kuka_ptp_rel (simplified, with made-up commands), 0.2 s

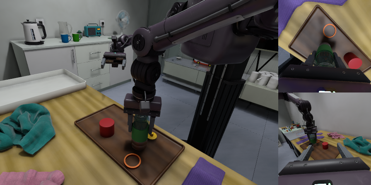R joints -4 64 -15 111 -30 34 -136, 462 -148 194, 33 93 -14, 94 -34 0, 85. L joints 105 37 -126 108 -61 4 41, 445 176 77, 0 0 -100, 89 -45 0, 57. Torso joints 700. Base. Camera 622 545 427, -36 -81 -46, -93 37 7

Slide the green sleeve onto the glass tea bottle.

L: GRIP(68.8)
